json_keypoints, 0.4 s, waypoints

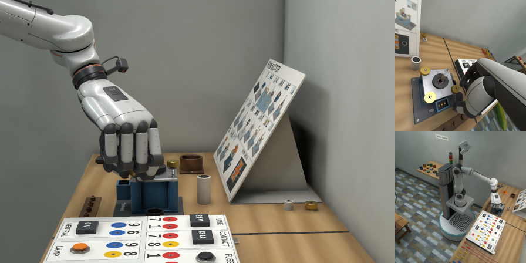R 508 81 78, 1 1 -100, 77 -64 0, 8, tips 24 45 155, 25 88 156, 9 61 105, -14 57 93, -30 56 84. Base. Camera 672 -1046 390, -4 98 -19, 100 4 0
{"arm": {"points": [507.6, 79.9, 198.1, 497.5, 89.7, 78.1, 518.9, 71.7, 78.1], "thumb": [23.8, 45.4, 154.8], "index": [24.9, 87.9, 156.5], "middle": [8.9, 61.5, 105.1], "ring": [-14.0, 57.2, 93.5], "little": [-30.5, 55.9, 84.3]}, "base": [0.0, 0.0, 0.000]}

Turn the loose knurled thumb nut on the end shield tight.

{"arm": {"points": [507.9, 114.3, 197.1, 498.5, 123.0, 77.0, 518.9, 105.8, 77.1], "thumb": [25.0, 45.9, 154.5], "index": [24.4, 87.7, 156.3], "middle": [8.7, 61.8, 104.7], "ring": [-14.2, 57.3, 93.2], "little": [-30.2, 55.9, 84.8]}, "base": [-0.3, 0.0, 0.000]}
